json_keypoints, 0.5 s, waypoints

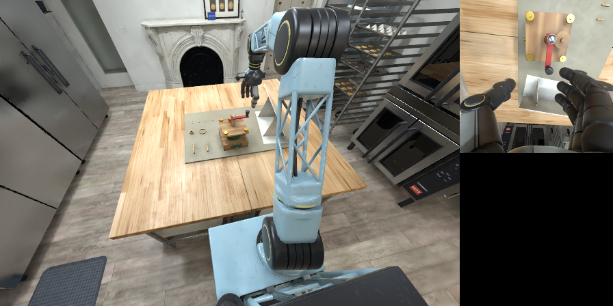R 800 -119 1289, 1 0 -100, 100 1 1, 83, tips 0 -54 176, 30 52 178, 0 52 178, -30 52 178. Base. Camera 15 186 1792, 62 -14 -77, -22 -98 0
{"arm": {"points": [799.2, -119.4, 1409.3, 749.0, -119.6, 1288.8, 851.6, -118.1, 1289.7], "thumb": [0.0, -53.7, 175.8], "index": [30.3, 52.1, 178.0], "middle": [0.0, 52.2, 178.1], "ring": [-30.3, 52.4, 178.0]}, "base": [0.0, 0.0, 0.000]}

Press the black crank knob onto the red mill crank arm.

{"arm": {"points": [776.3, -116.2, 1425.3, 721.4, -116.3, 1305.2, 831.4, -114.7, 1305.3], "thumb": [0.0, -58.1, 175.6], "index": [30.3, 55.6, 177.9], "middle": [0.0, 55.7, 178.0], "ring": [-30.3, 55.5, 177.8]}}
